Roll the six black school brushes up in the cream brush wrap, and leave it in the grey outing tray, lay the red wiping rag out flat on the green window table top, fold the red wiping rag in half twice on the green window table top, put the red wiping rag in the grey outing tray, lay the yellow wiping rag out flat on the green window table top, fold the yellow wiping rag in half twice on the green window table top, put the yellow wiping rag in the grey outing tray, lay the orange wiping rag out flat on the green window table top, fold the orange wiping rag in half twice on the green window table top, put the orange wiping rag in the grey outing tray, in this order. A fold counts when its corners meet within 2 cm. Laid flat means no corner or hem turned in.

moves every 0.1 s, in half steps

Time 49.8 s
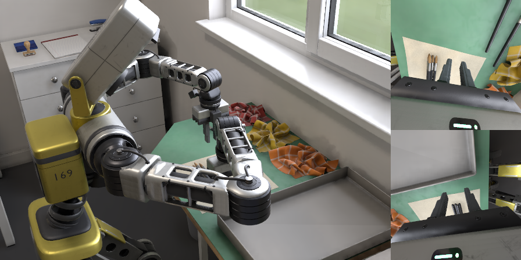C530 R513704511500600500410500456040e520649439 L501702585500600500589500546021e445650628

L513508591500498500500e467496523
L514512589
L513518587502498501500
L512522582503498499500
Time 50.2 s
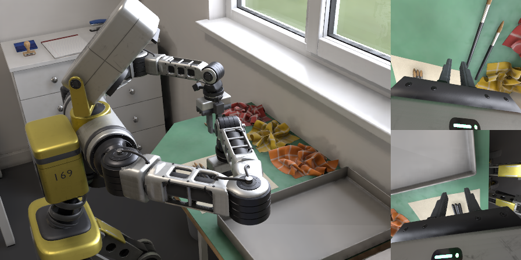C530 R513704511500600500410500456040e520649439 L504705604500600500588500547021e438650632

L511526573501498498500
L510532565500498500500
L507536553
L507538542502498501500
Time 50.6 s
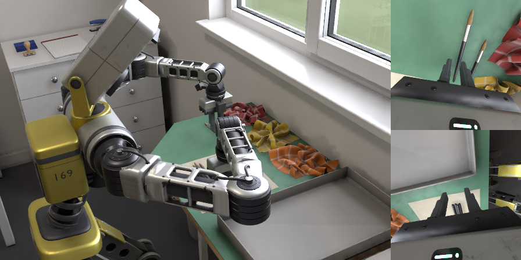C530 R513704511500600500410500456040e520649439 L506712617500600500588501548021e436653633

L505540529
L503538516
L500524506501500498500
hold
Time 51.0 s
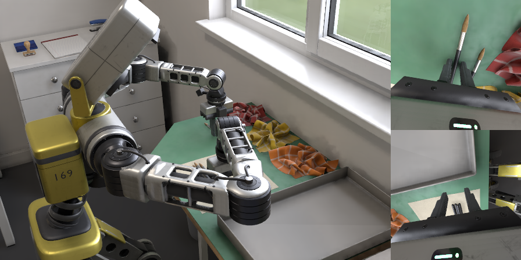C530 R513704511500600500410500456040e520649439 L506718620500600500587500549021e436657633

hold
hold
L500500500500500500496
hold
L500500500500500500496
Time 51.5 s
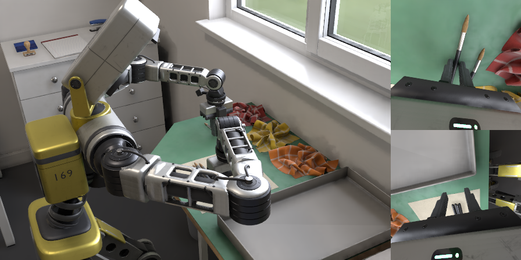C530 R513704511500600500410500456040e520649439 L506718620500600501587500549017e436657633

hold
L500500500500500500497
hold
L500500500500500500497
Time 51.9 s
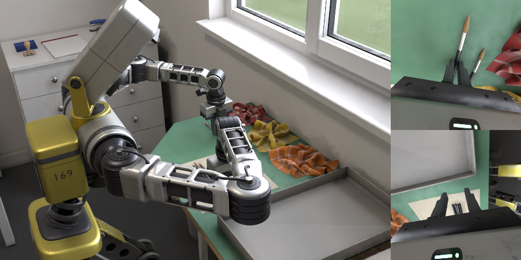C530 R513704511500600500410500456040e520649439 L506718620500600501587500549010e436657633

hold
hold
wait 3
L502484494
L499468489
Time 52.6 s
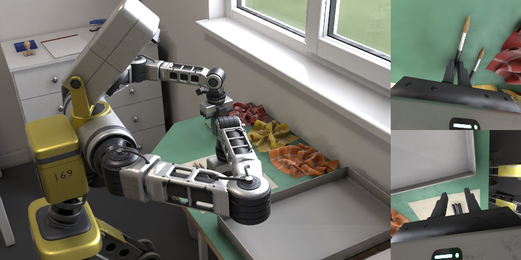C530 R513704511500600500410500456040e520649439 L506716620500600501587500549010e436656633

L498460476498500506500e512476496
L497462465494500511500
L498464451494502513500
L495468441494502513500
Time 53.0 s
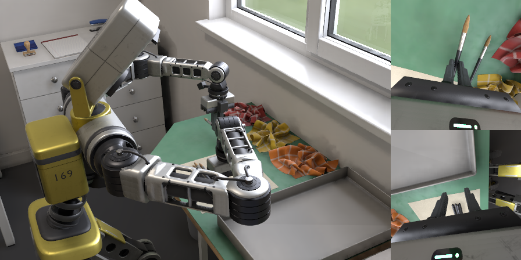C530 R513704511500600500410500456040e520649439 L506708611493600497587507548010e439652632

L494474432494502513500
L494478424492502512500
L492482417492502512500
L491486415493502514500
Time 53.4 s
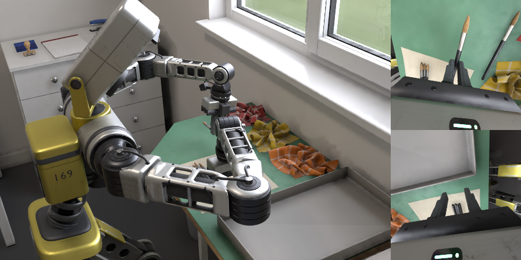C530 R513704511500600500410500456040e520649439 L504703595484598492587518546010e445651628

L492492413493502514500e538494471
L492496411494502513500e539496467
L492498411494502513500
L492502411494502513500
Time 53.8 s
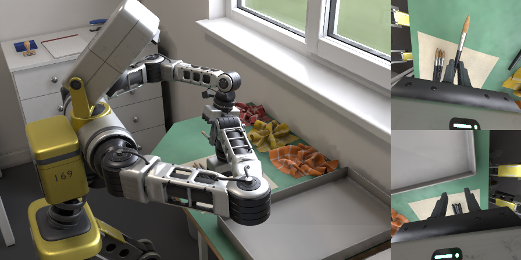C530 R513704511500600500410500456040e520649439 L503703576474596488585528544010e454651620

L491508415492502512500
L491514421492500512500
L491518427491500514500
L491522434494502513500
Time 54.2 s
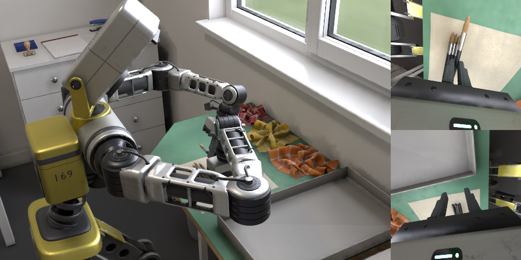C530 R513704511500600500410500456040e520649439 L501706559465592483582539541010e461655612

L492528444495502509500
L492532455496502505500
L494534468
L494534481
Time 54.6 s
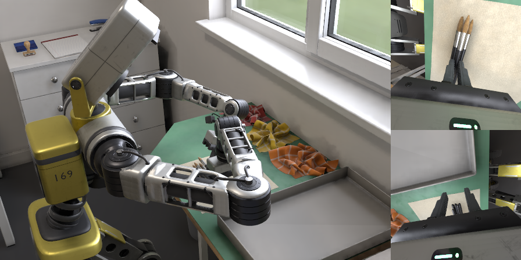C530 R513704511500600500410500456040e520649439 L499713551462591481581542540010e464660606

L497522490e501502496
L499508497e503496497
hold
L499500502500498500504
